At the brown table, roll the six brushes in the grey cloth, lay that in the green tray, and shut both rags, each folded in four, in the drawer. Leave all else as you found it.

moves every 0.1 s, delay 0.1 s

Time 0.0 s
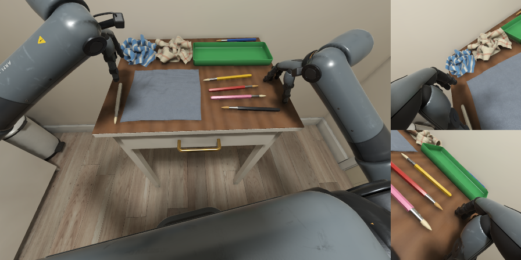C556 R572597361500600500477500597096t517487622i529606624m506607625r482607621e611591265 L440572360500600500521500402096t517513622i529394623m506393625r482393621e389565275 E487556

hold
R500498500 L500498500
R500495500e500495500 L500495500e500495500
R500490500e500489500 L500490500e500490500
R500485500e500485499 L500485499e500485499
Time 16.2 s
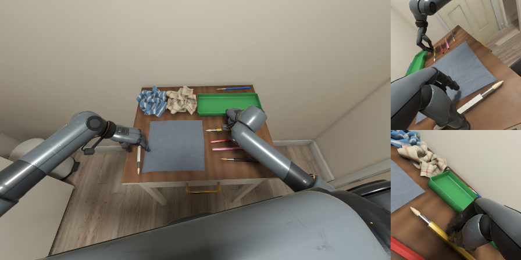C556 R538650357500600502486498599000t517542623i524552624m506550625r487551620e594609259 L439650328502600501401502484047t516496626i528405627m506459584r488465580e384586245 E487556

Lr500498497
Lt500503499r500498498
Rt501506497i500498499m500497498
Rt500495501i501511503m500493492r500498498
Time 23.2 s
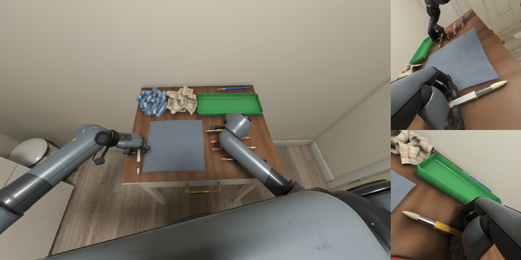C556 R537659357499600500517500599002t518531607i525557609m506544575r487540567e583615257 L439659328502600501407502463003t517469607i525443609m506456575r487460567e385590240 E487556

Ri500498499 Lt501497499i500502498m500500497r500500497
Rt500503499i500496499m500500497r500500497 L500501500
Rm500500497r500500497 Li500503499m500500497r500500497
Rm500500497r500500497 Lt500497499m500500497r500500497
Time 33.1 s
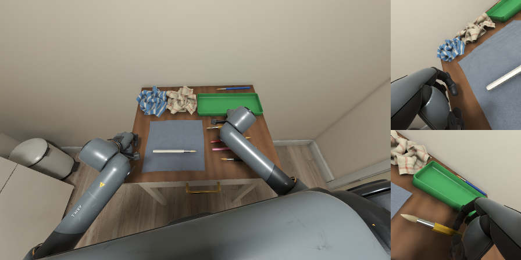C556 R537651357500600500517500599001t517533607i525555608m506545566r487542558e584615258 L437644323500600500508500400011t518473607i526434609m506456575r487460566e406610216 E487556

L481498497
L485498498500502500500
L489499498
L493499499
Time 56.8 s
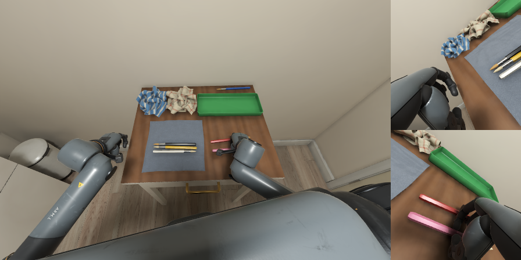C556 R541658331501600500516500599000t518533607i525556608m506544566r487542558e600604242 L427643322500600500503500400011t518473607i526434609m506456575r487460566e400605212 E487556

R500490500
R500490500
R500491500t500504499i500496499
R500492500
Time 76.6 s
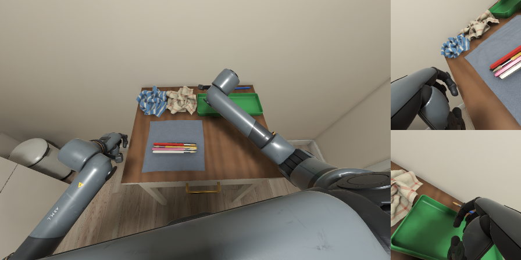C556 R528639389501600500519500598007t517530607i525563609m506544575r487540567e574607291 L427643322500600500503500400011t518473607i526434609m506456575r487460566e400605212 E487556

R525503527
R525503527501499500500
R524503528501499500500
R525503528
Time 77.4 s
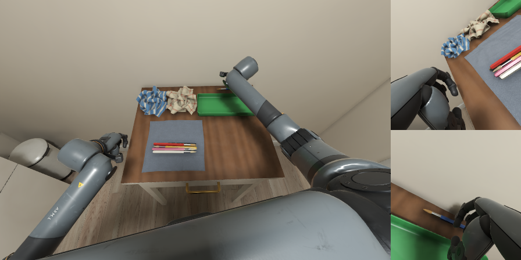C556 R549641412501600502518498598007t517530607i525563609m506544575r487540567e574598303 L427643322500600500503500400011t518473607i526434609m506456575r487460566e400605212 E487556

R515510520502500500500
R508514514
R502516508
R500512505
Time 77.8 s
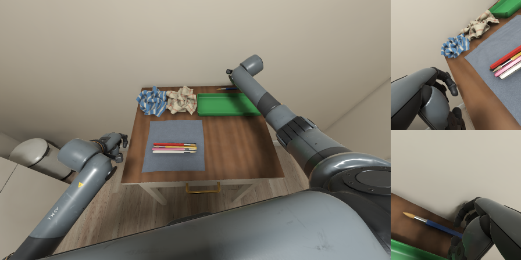C556 R557646423501600503517497598007t517530607i525563609m506544575r487540567e570593309 L427643322500600500503500400011t518473607i526434609m506456575r487460566e400605212 E487556

R500508503
hold
hold
R500500500
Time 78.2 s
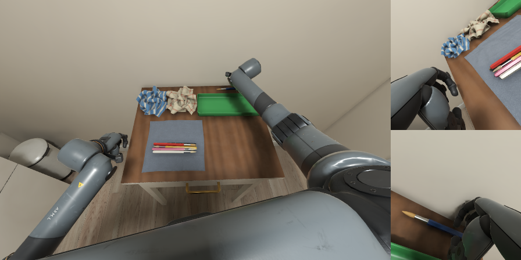C556 R557650425501600504517496598007t517530607i525563609m506544575r487540567e568592310 L427643322500600500503500400011t518473607i526434609m506456575r487460566e400605212 E487556

hold
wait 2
R500501500
R500502501
R499502502
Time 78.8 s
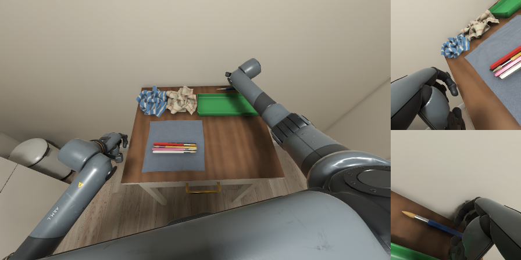C556 R557650425501600504517496598007t517530607i525563609m506544575r487540567e567592311 L427643322500600500503500400011t518473607i526434609m506456575r487460566e400605212 E487556

R499502503
R499503504499499500500
R500500500500500500500
Ri500502501
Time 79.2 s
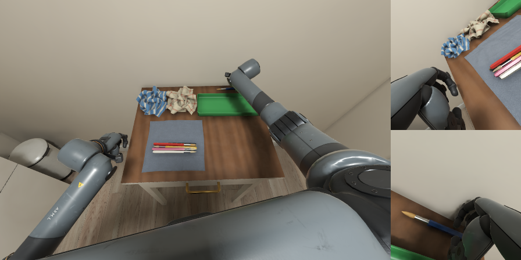C556 R557651426501600503517497599006t517530607i525561608m506544575r487540567e565591312 L427643322500600500503500400011t518473607i526434609m506456575r487460566e400605212 E487556

R501500500i500502501
Ri500501500
Ri500501500
hold
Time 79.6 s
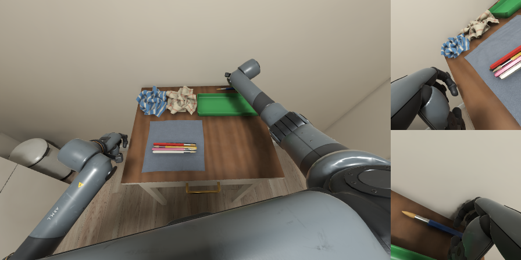C556 R557651426501600504517496598007t517530607i525563609m506544575r487540567e566592311 L427643322500600500503500400011t518473607i526434609m506456575r487460566e400605212 E487556

hold
R500500500499499500500
hold
R500501500
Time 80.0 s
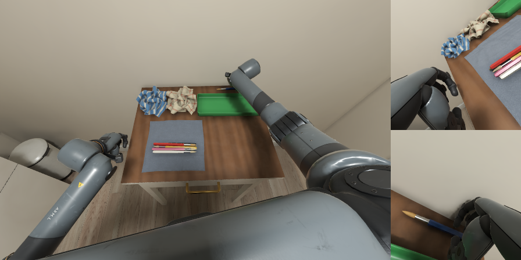C556 R557651426501600503517497599007t517530607i525563609m506544575r487540567e566591312 L427643322500600500503500400011t518473607i526434609m506456575r487460566e400605212 E487556

R500502499
R500503499
R500504499
R500503500
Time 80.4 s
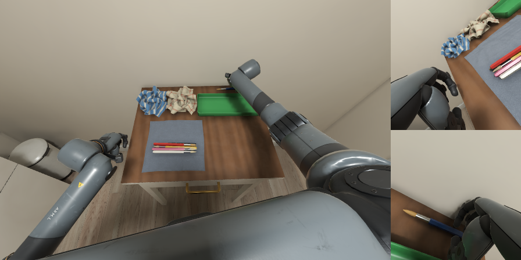C556 R557652425501600503516497599007t517530607i525563609m506544575r487540567e566592311 L427643322500600500503500400011t518473607i526434609m506456575r487460566e400605212 E487556

R500503500
R500503500
R500503499
R500503500
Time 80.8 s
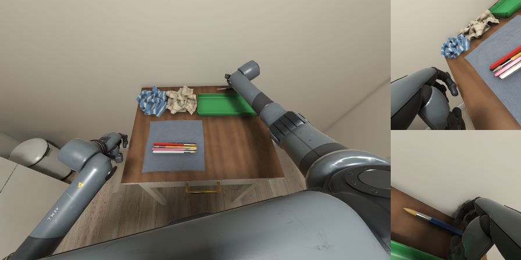C556 R557653425501600503516497599007t517530607i525563609m506544575r487540567e565591312 L427643322500600500503500400011t518473607i526434609m506456575r487460566e400605212 E487556

R500503500
R500503500t500499500
R500500500
hold
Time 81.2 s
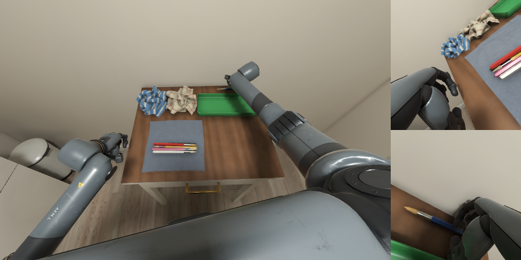C556 R557654425501600503517497599007t517530607i525563609m506544575r487540567e565591312 L427643322500600500503500400011t518473607i526434609m506456575r487460566e400605212 E487556

hold
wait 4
R500500499
hold
R500501499
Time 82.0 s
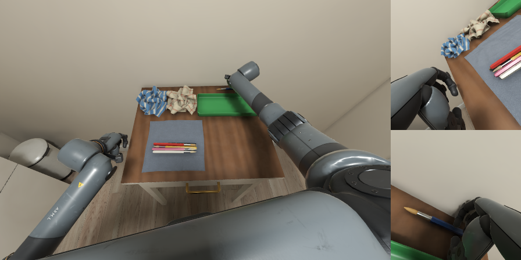C556 R557654425501600503516497599008t517529607i525563609m506544575r487540567e565592312 L427643322500600500503500400011t518473607i526434609m506456575r487460566e400605212 E487556

R500503499
R500504499
R500503499
R500503500
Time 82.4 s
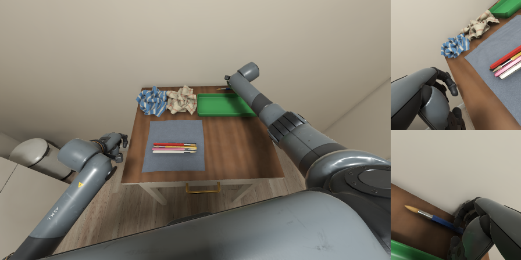C556 R557655425501600503516497599008t517529607i525563609m506544575r487540567e565592312 L427643322500600500503500400011t518473607i526434609m506456575r487460566e400605212 E487556

R500503500
R500503500
R500503500
R500500500
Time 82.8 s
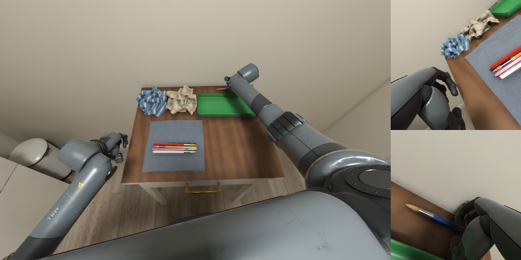C556 R557656425501600503516497599008t517529607i525563609m506544575r487540567e564592312 L427643322500600500503500400011t518473607i526434609m506456575r487460566e400605212 E487556

hold
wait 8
R500501499i500500501
R500501497
R500501496
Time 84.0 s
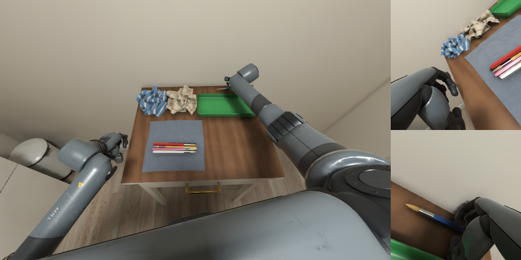C556 R557656425501600503516497599007t517529607i525563609m506544575r487540567e564592312 L427643322500600500503500400011t518473607i526434609m506456575r487460566e400605212 E487556

R501502495
R501502495
R500501495
R500501495
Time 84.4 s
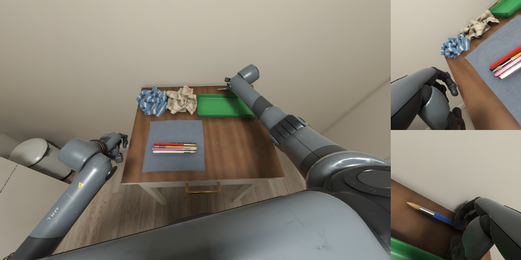C556 R557656423501600503517497599007t517530607i525563609m506544575r487540567e566594310 L427643322500600500503500400011t518473607i526434609m506456575r487460566e400605212 E487556

R500501496
R500501497t500500501
R500500497
R500500498i500500499
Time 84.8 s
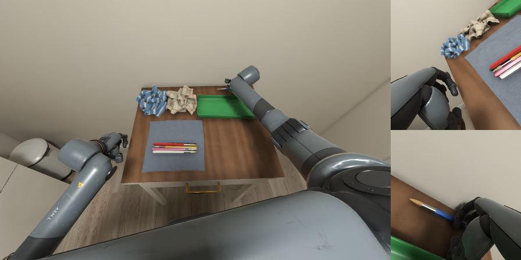C556 R557656421501600503516497599007t517530607i525563610m506544575r487540567e568595308 L427643322500600500503500400011t518473607i526434609m506456575r487460566e400605212 E487556

hold
hold
hold
R500498500t500500499
R500495500501500500500
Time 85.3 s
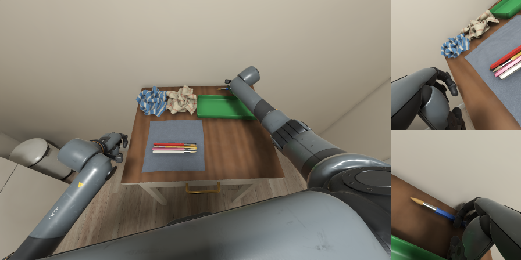C556 R557657421501600503516497599007t517530608i525563609m506544575r487540567e568595308 L427643322500600500503500400011t518473607i526434609m506456575r487460566e400605212 E487556

R499491501
R499489501
R499489501
R500491501
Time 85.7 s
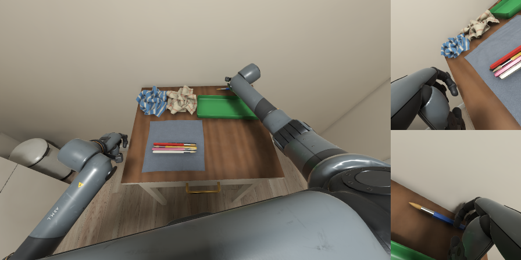C556 R557653421501600504516496599007t517530607i525563609m506544575r487540567e569595307 L427643322500600500503500400011t518473607i526434609m506456575r487460566e400605212 E487556

R500494501
R499496500t500497500i500503500
R499498500t500491501i501509500
Rt500487501i501514501
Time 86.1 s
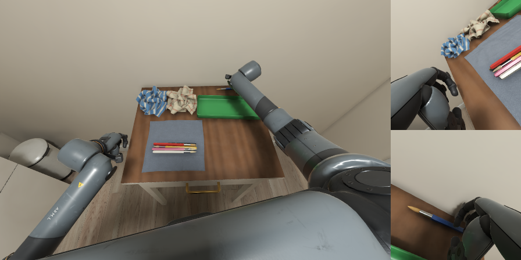C556 R557650422501600504516496599010t517528607i526565609m506544575r487540567e570595307 L427643322500600500503500400011t518473607i526434609m506456575r487460566e400605212 E487556

Rt500488503i501513503
Rt500491502
hold
hold
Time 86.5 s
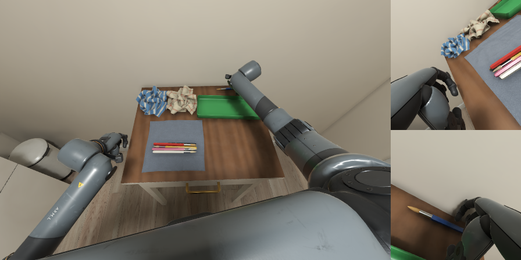C556 R557650422501600504516496599031t517514610i527579612m506544575r487540567e570595308 L427643322500600500503500400011t518473607i526434609m506456575r487460566e400605212 E487556

hold
R501498499
R501496497499499500500
R501494496497498501500
R501493495496498501500
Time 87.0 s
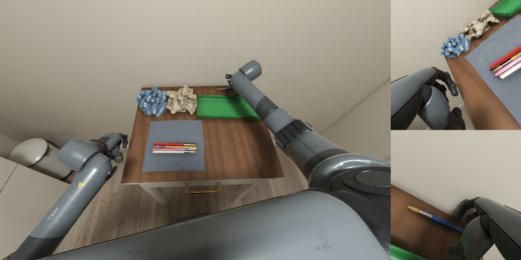C556 R557650421501600503516497599032t517513610i527580612m506544575r487540567e571595307 L427643322500600500503500400011t518473607i526434609m506456575r487460566e400605212 E487556

R502491494496498501500
R503491493496498501500
R502492494496498500500
R501494496497499500500
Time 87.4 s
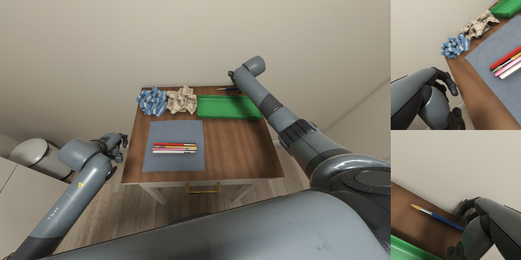C556 R558646418499600497513503599032t517513610i527580612m506544575r487540567e573594307 L427643322500600500503500400011t518473607i526434609m506456575r487460566e400605212 E487556

R501495498498499500500
R500497498t500497504i500503504
Rt500493510i501509511
Rt500489512i501512512
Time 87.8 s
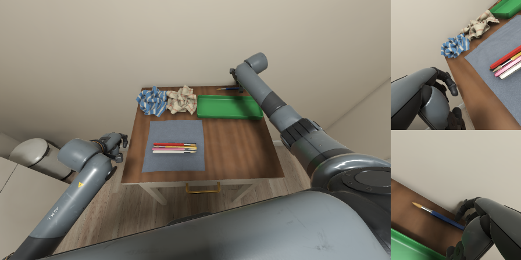C556 R558644417499600494511506599034t517512611i527581613m506544575r487540567e574594307 L427643322500600500503500400011t518473607i526434609m506456575r487460566e400605212 E487556

Rt500484508i501514507
Rt500485503i501512503
Rt500489500i501509500
Rt500493499i500506499
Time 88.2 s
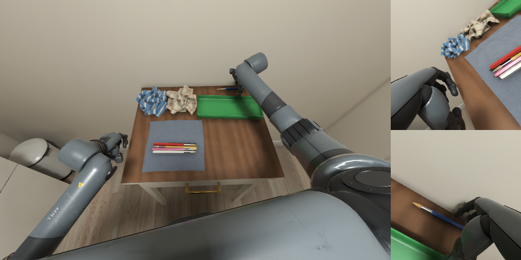C556 R558644417499600494511506599061t517494623i528599625m506544575r487540567e574594307 L427643322500600500503500400011t518473607i526434609m506456575r487460566e400605212 E487556

hold
hold
hold
hold
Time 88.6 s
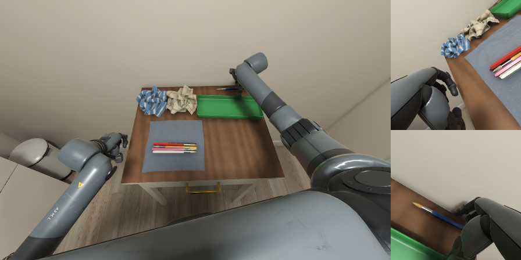C556 R558644417499600494511506599069t517487622i529602625m506544575r487540567e574594307 L427643322500600500503500400011t518473607i526434609m506456575r487460566e400605212 E487556

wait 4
R500501501499500500500
R500503501
R500504502
R500505502
R500505502
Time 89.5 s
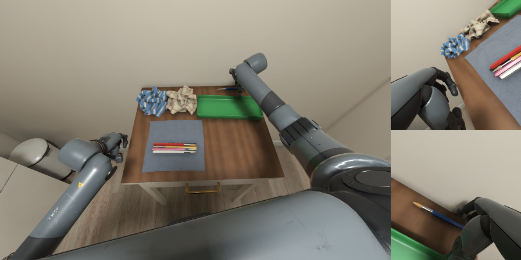C556 R558645417499600493511507599069t517487622i529602625m506544575r487540567e573593308 L427643322500600500503500400011t518473607i526434609m506456575r487460566e400605212 E487556

R500505502
R500505502500500501500
R500505501
R500506500499500500500
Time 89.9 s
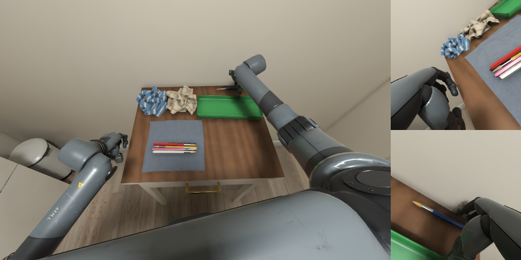C556 R558647418499600493511507599069t517487622i529603625m506544575r487540567e572593309 L427643322500600500503500400011t518473607i526434609m506456575r487460566e400605212 E487556

R500506500
R500505500
R500505500
R500505500
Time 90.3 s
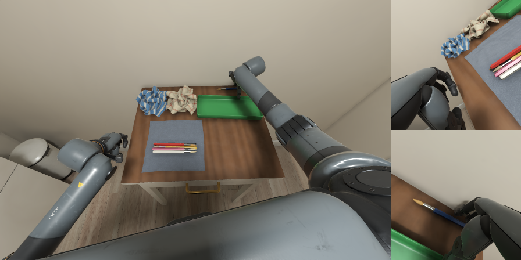C556 R558650418499600492511508599069t517487622i529603625m506544575r487540567e570593309 L427643322500600500503500400011t518473607i526434609m506456575r487460566e400605212 E487556

R500505500
R500505500
R500504500
R500503500
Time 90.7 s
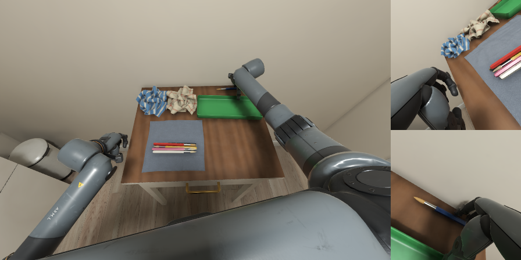C556 R558652418499600492511508599070t517487622i529603625m506544575r487540567e569593309 L427643322500600500503500400011t518473607i526434609m506456575r487460566e400605212 E487556

hold
R500501499i500502499
hold
hold
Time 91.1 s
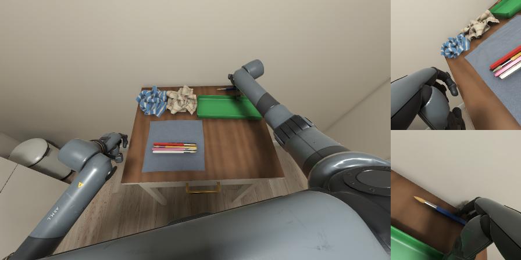C556 R558653418499600492511508599070t517487622i529603624m506544575r487540567e569593309 L427643322500600500503500400011t518473607i526434609m506456575r487460566e400605212 E487556

hold
hold
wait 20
R500500498
R500500497
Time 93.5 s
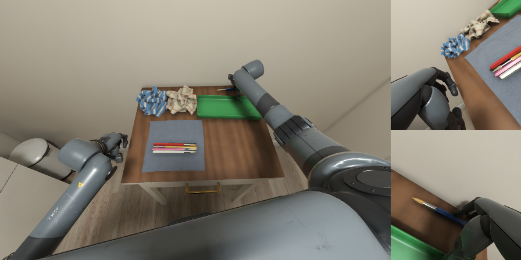C556 R558653418499600492511508599069t517487622i529601625m506544575r487540567e569593309 L427643322500600500503500400011t518473607i526434609m506456575r487460566e400605212 E487556

R500500496
R501500495
R501499495
R500499495
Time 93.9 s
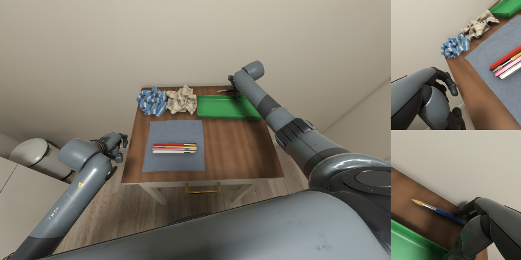C556 R558653417499600492511508599069t517487622i529601625m506544575r487540567e571594308 L427643322500600500503500400011t518473607i526434609m506456575r487460566e400605212 E487556

R500500494
R500500495
R500500497
R500500498
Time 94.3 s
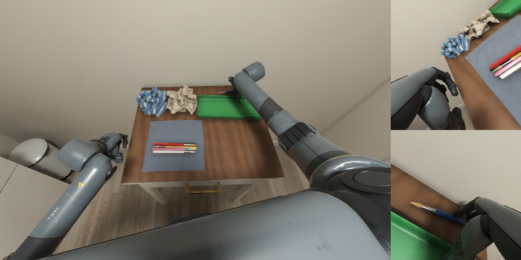C556 R558653414499600492511508599069t517487622i529601625m506544575r487540567e573596305 L427643322500600500503500400011t518473607i526434609m506456575r487460566e400605212 E487556

R500500498
R500500499
hold
hold
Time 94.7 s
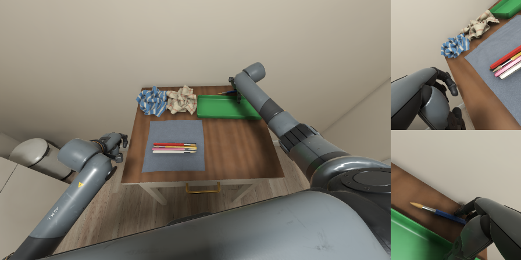C556 R558653414499600492511508599069t517487622i529601625m506544575r487540567e573596305 L427643322500600500503500400011t518473607i526434609m506456575r487460566e400605212 E487556

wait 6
R500498500
R500495500
R500491500
R500489500
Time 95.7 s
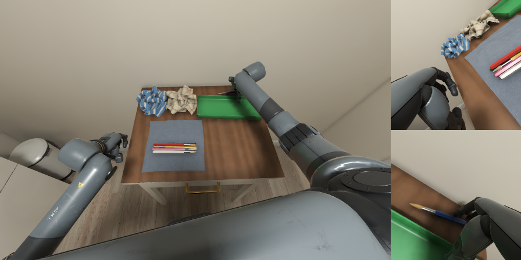C556 R558653414499600492511508599069t517487622i529601625m506544575r487540567e573596305 L427643322500600500503500400011t518473607i526434609m506456575r487460566e400605212 E487556

R500488501
R501488501
R501489501
R500490501
